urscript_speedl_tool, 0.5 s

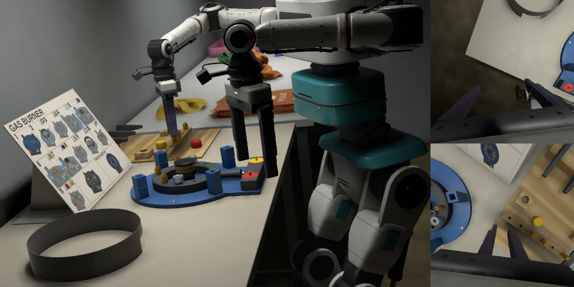R -204 499 1941, 0 100 -1, -25 1 97, 30. L 28 409 1248, 0 100 0, -36 0 93, 128. Base. Camera 587, -4 28 96, 99 14 0

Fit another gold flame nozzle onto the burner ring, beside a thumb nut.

speedl(in_tool([-0.029, 0.194, 0.031, 0.00, -0.01, -0.12]), a=5) # right
rq_move(195) # right
speedl(in_tool([0.000, 0.000, 0.000, 0.00, 0.00, 0.00]), a=5) # left
rq_move(0) # left
set_base([0.000, 0.000, 0.000])
